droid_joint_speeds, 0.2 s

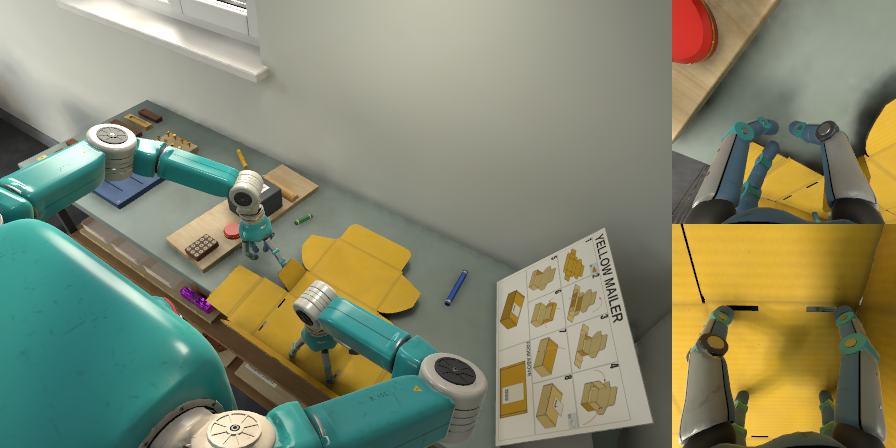R joints 61 46 -82 114 -122 76 130, 378 -165 816, 12 0 -99, -71 70 -9, 126, tips 0 -73 123, 73 0 123, 0 73 123, -73 0 123. L joints 77 35 -88 81 87 -67 -126, 494 123 847, 0 -7 -100, 99 -12 0, 20, tips 0 17 123, 17 0 124, 0 -17 123, -96 0 108. Torso joints 476. Base. Camera -2 -419 1699, 59 37 -72, 56 -83 3

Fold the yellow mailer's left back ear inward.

[0.04, -0.06, 0.07, -0.31, 0.52, -0.01, -0.38, 0.00, 0.000, 0.000, 0.000, 0.000, 0.000, 0.000, 0.000, 0.000, 0.000, 0.000, 0.000, 0.000, 0.09, -0.33, -0.05, -0.25, -0.08, -0.15, 0.34, 0.84, 0.000, 0.000, 0.000, 0.000, 0.000, 0.000, 0.000, 0.000, 0.000, 0.000, 0.000, 0.000, 0.000, 0.000, 0.000, 0.00]
